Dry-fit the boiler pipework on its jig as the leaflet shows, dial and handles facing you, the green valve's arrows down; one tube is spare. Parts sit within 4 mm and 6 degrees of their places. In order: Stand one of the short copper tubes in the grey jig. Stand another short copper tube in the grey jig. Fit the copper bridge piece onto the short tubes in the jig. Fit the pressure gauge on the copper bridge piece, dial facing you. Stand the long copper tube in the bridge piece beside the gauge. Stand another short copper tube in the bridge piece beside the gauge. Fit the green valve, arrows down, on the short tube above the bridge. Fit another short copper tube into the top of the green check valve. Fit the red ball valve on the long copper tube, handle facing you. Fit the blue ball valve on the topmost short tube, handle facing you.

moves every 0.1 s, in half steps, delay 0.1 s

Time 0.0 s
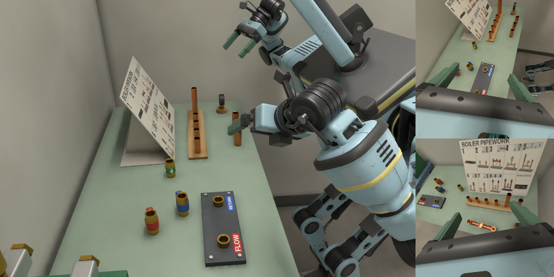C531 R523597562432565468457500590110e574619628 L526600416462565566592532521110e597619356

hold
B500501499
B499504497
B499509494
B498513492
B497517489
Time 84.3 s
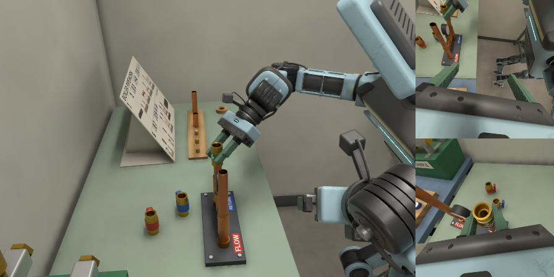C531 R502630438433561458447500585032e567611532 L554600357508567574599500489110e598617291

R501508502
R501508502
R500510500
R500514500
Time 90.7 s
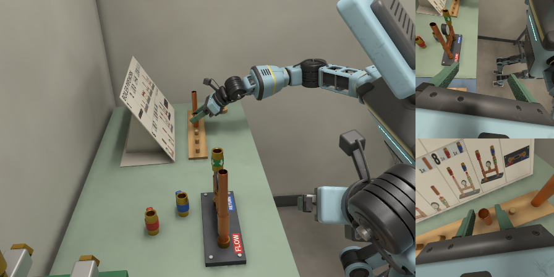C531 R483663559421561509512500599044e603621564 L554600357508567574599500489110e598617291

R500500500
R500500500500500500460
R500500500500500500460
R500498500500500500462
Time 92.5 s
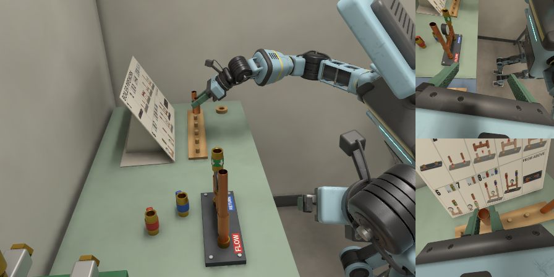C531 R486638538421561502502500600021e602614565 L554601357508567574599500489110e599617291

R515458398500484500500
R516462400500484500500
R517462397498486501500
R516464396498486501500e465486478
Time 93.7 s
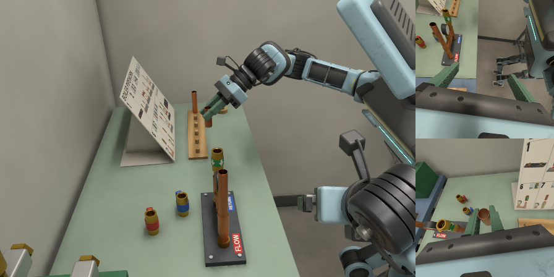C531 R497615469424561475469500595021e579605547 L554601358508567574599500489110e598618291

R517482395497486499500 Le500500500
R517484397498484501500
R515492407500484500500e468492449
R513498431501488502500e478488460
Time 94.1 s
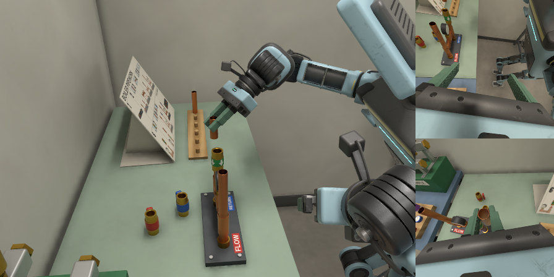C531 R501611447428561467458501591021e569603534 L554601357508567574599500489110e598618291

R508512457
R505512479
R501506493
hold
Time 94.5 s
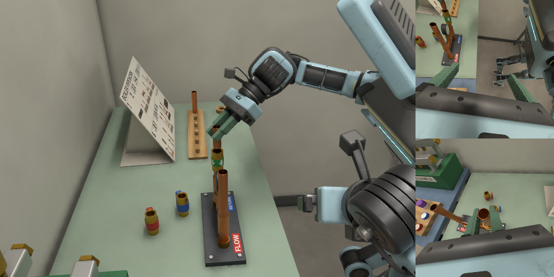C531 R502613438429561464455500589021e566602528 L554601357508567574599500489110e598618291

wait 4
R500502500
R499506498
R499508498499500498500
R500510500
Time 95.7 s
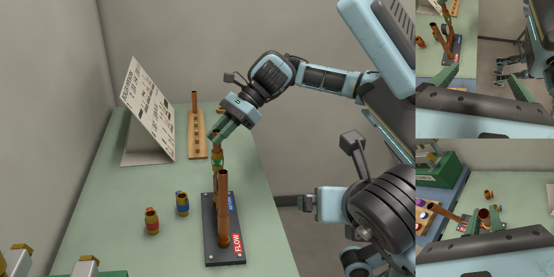C531 R502616438429561464455501589021e565604528 L554600357508567574599500489110e598618291

R500512500
R500512500
R500512500
R502512499
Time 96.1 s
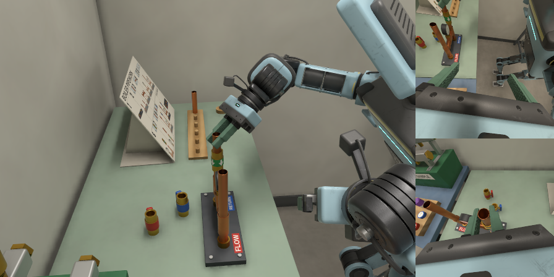C531 R502618438429561464455501589021e565605528 L554600357508567574599500489110e598618291

R502512499
R500510500
hold
hold
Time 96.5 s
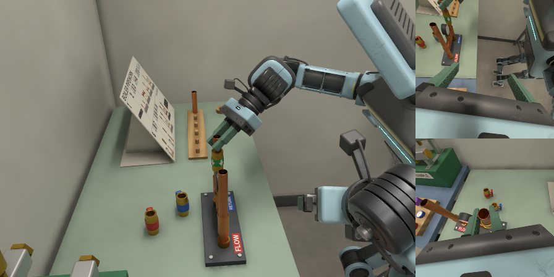C531 R502620438429560464455500589021e565606529 L554600357508567574599500489110e598617291

R499506498
hold
hold
R500500500500500500500
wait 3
R500500500500500500523
hold
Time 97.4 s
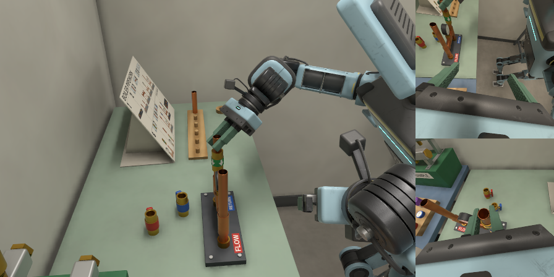C531 R502620438429561464455500589021e565606529 L554600357508567574599500489110e598618291

hold
hold
hold
hold
R506494503
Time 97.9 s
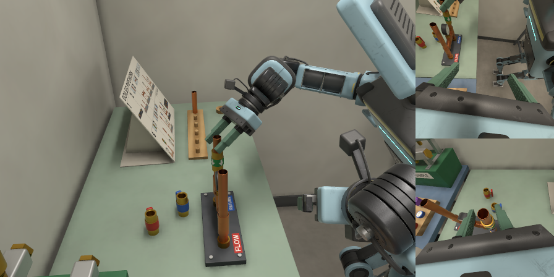C531 R502620438429561464455500589044e565606529 L554600357508567574599500489110e598618291

R522478511
R538462520
R556450527
R568448529
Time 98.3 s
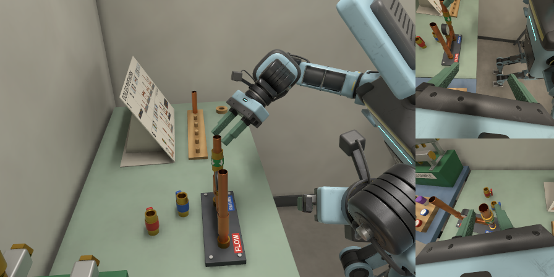C531 R508614441429560464455500589044e567604531 L554600357508567574599500489110e598618291

R571454529
R565464526e525472529
R554472520
R539480513502500499500
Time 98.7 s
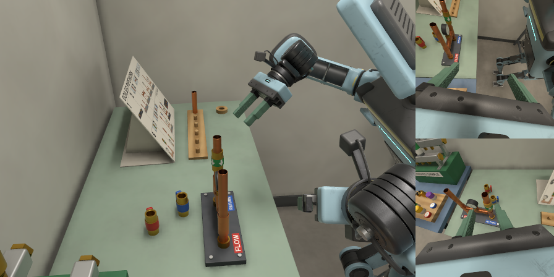C531 R523605447429560464455500589044e572598538 L554600357508567574599500489110e598617291

R517490506
hold
hold
hold
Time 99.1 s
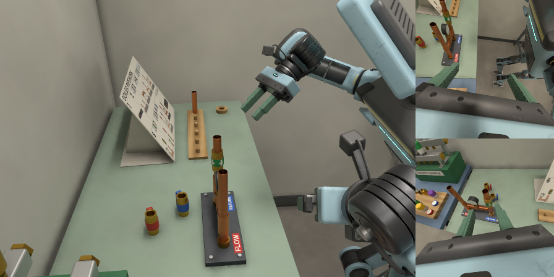C531 R526603448429561465455500589044e574596540 L554601357508567574599500489110e598617291

hold
R502490499e492512493 L500492500e498494501
R502474499e483522482 L502474499e496482505
R500458500e482514476 L503458501e497468506
R500450500e485502476 L501452502501500502500e497458506
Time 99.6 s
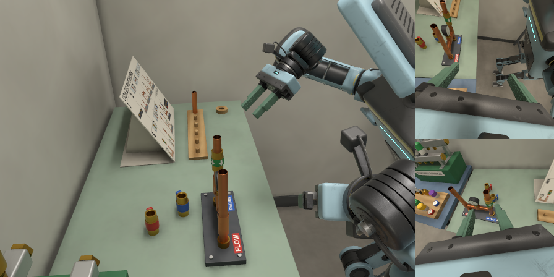C531 R527600448429561464455500589044e572598538 L554598357508567574599500489110e598616291

R500452500e489496476 L500452500e497458506
R498458501e494492481 L497458499e498460505
R498472501e497496486 L497472499499500498500e502468504
R497492499e495510487
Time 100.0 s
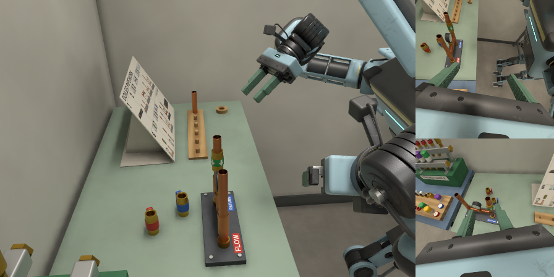C531 R527589448429561464455500589044e570597533 L554587357508567574599501489110e597607292

Re495512491
hold
hold
R501498502
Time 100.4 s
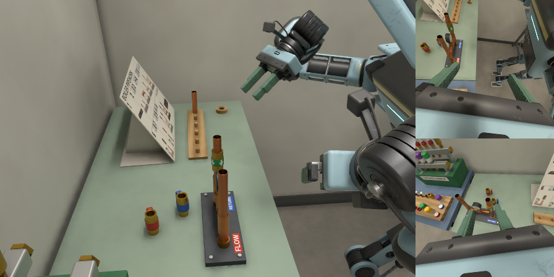C531 R526588448429561464455500589044e569599531 L554586357508567574599500489110e597605293

L498500501 B501500500
B508503503
B522507509
B536511515
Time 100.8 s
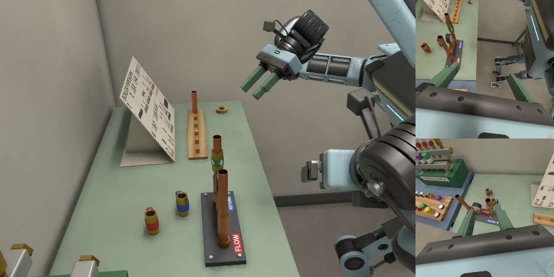C531 R526588448429561464455500589044e567599531 L553586357508567574599500489110e596605292

B547515519
R492504497 B552517521
B552517521
B545515518
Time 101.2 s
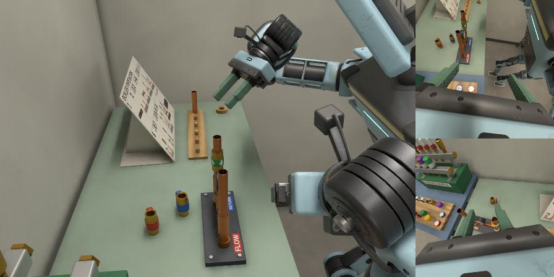C531 R505588434431561460450500587044e543599520 L538586345504567574600500495110e585605283

B534511514
B520506509
L508496503
hold
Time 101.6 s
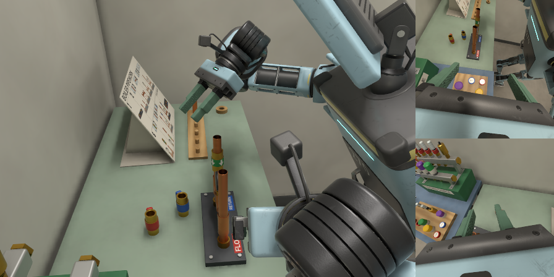C531 R489589421433561458446500584044e523599509 L525587334501567575600500499110e576605275

hold
hold
hold
hold
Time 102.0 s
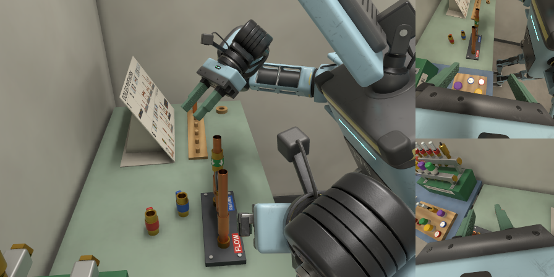C531 R490588422433561457446500584044e524599509 L527586335501567574600500499110e576605275

hold
R491514499503488497500
R481532497505476491500
R475544498508470488500
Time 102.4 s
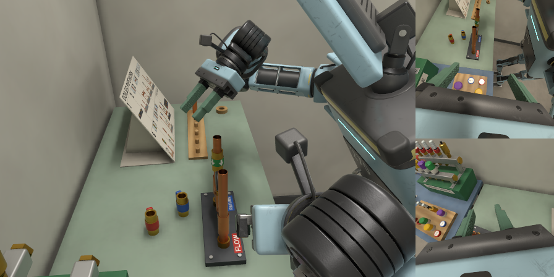C531 R489589422435562456443500582044e524600510 L527586335501567574600500499110e576605275

R472548496511466489500
R472550496511464489500
R473550498511464491500
R474550500513466490500
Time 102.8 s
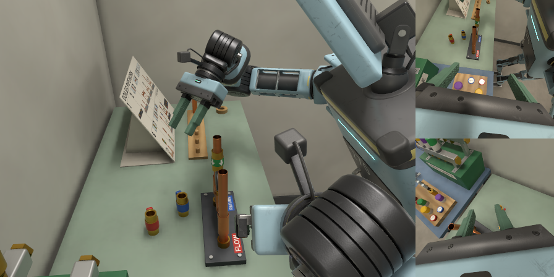C531 R483600421453570447425500566044e525606512 L526586335501567574600500499110e576605275

R473552498514466492514
R471554499515464494500
R472554501515464494500
R473556503515466494500
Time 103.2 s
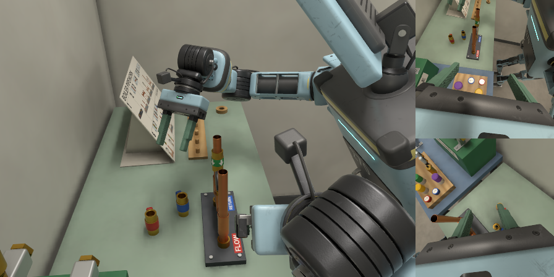C531 R477611421473579444410500544058e525609509 L526586335501567574600500499110e576605275

R472558501514466496500
R472562501514464496500
R470564502516464497500
R471566504517466499500
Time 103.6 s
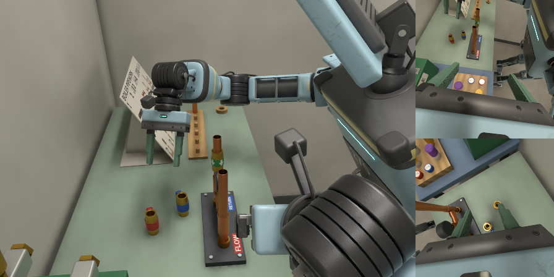C531 R471624422491585448402500518058e522611503 L526586335501567574600500499110e576605275

R471566504515466500500
R476562504516466502500
R478554505516466502500
R478552505514470503500
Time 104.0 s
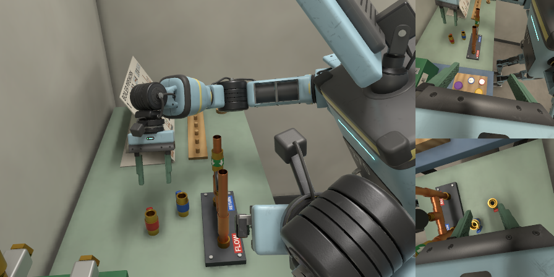C531 R465639422504591458400500492058e520611493 L526586335501567574600500499110e576605275

R479552502510476504500
R483550501505486502500
R487544501
R494528500
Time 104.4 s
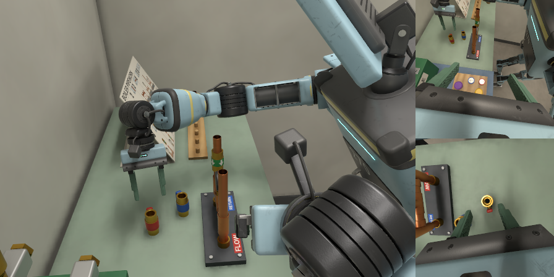C531 R461650423509594467403500474058e518611485 L526586335501567574600500499110e576605275

R497510499
hold
hold
hold
R499524492500494500500
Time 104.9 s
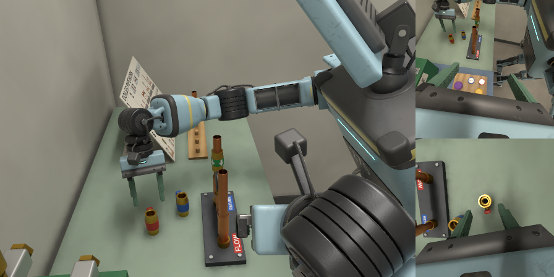C531 R460654423509594467403500474058e518613484 L526586335501567574600500499110e576605275

R499550483501490502500
R502564475
R506562474500498500500
R506552478
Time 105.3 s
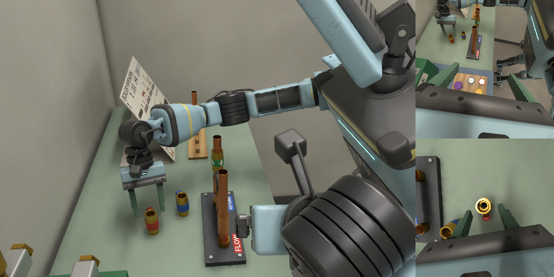C531 R460662420510594468405500470058e519616481 L526586335501567574600500499110e576605275

R505536485
R503518492
hold
hold
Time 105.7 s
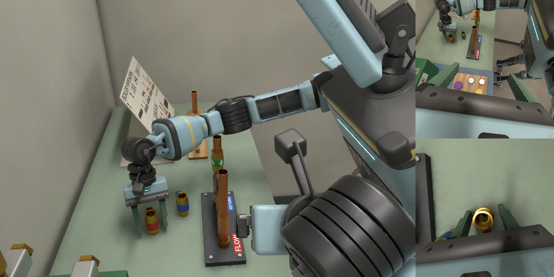C531 R461671416510594468405500470058e520620477 L526586335501567574600500499110e576605275

R498498501500500500460
R498498501500500500460
R500500500500500500460
R500500500500500500460
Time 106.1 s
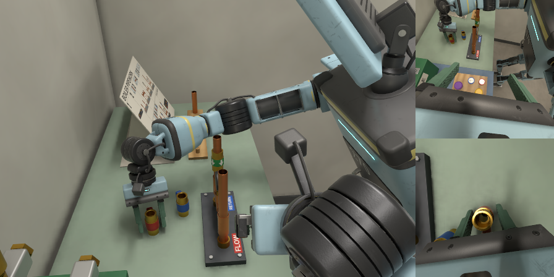C531 R461671416510594468405500470042e520619477 L526586335501567574600500499110e576605275

R500500500500500500490
R500500500500500500490
R500500500500500500490
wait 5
R500476500500506500500
R500448500500512500500
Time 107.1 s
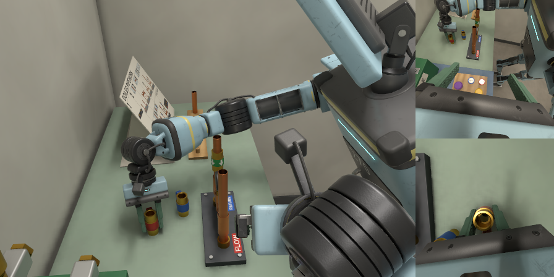C531 R461670416510594468405500470034e520619477 L526586335501567574600500499110e576605275

R502422499500516500500
R507410497500518500500
R515400494500524500500
R527406491500530500500
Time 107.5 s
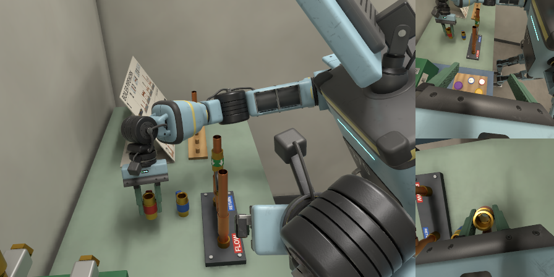C531 R462653416505594467401500483034e519614482 L526586335501567574600500499110e576605275

R538410486500540500500
R547414482499548498500
R555418481499552498500
R559422481500552500500
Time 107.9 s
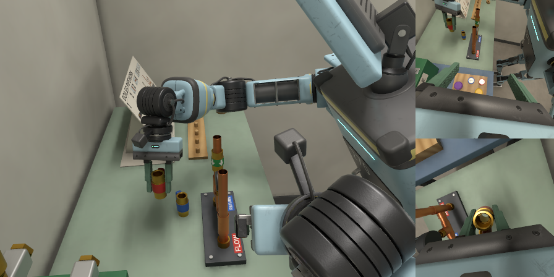C531 R471634412495594466401500515034e518608489 L526586335501567574600500499110e576605275

R563424480500552500500
R563424480499552498500e495470489
R563430480499554498500e495464483
R563436480501556497500e497438482
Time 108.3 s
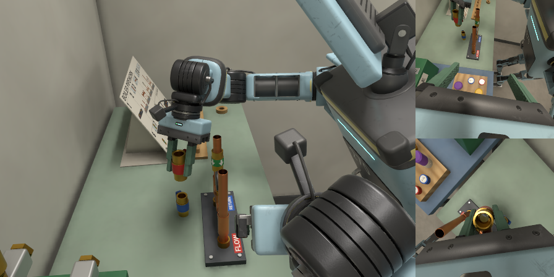C531 R484617408482594470414500552034e518602490 L526586335501567574600500499110e576605275

R561440481502558499500e500414485
R558448482500560500500e505404485
R557456485499560498500e513402484
R555458486499558498500e518404475
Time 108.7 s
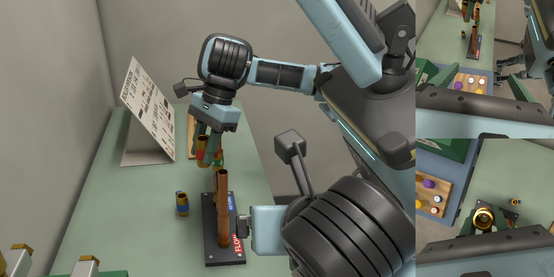C531 R498605404471594481445499583034e518585486 L526586335501567574600500499110e576605275

R549468488499560498500e522410471
R544482490500556500500e524422470
R541498489500544500500e521442474
R543512488500530500500e511470476
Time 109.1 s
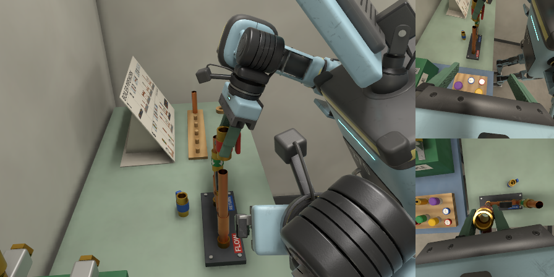C531 R508600401466594495484500599034e523566481 L526586335501567574600500499110e576605275

R529526492499516498500e500498485
R512534497e494512496
R502526499
R500508500
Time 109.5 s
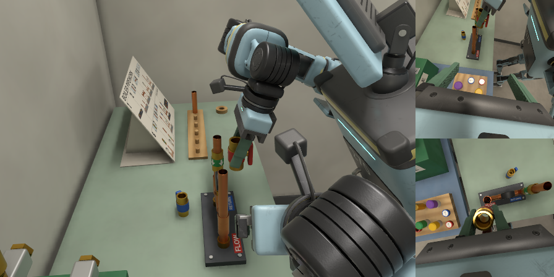C531 R513606400466594498495500600034e523563477 L526586335501567574600500499110e576605275

hold
hold
R500500500
hold
hold
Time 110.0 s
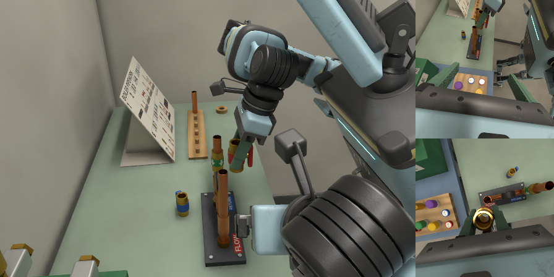C531 R513606400466594498495500600034e523564477 L526586335501567574600500499110e576605275

hold
R483500505
R465502509501498502500
R463508509
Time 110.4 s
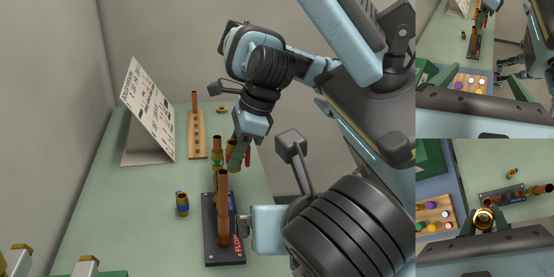C531 R511607400466594498494500600034e523564478 L526586335501567574600500499110e576605275

R474510506
R488506503
hold
R500498500
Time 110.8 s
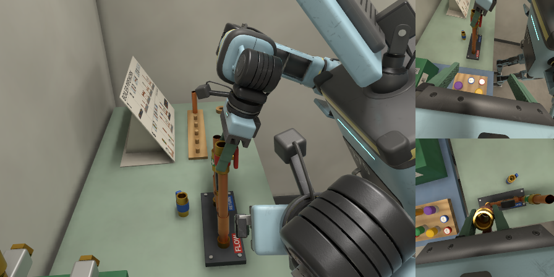C531 R506608402465594498494500600034e522567480 L526586335501567574600500499110e576605275

hold
hold
R500502500
R500508500499500498500
R501510502
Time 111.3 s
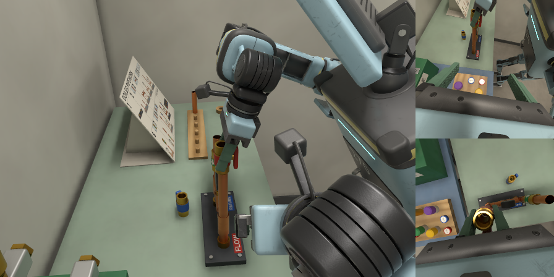C531 R506609402465594498494500600034e522567480 L526586335501567574600500499110e576605275

R501510502
R502508499
R502508499
R500508500
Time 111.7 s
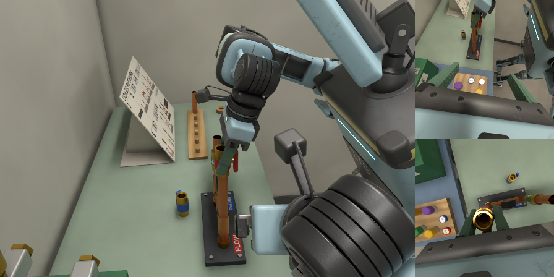C531 R506611402466594498494500600034e522568480 L526586335501567574600500499110e576605275

R500508500
R500508500
R500510500
R500510500
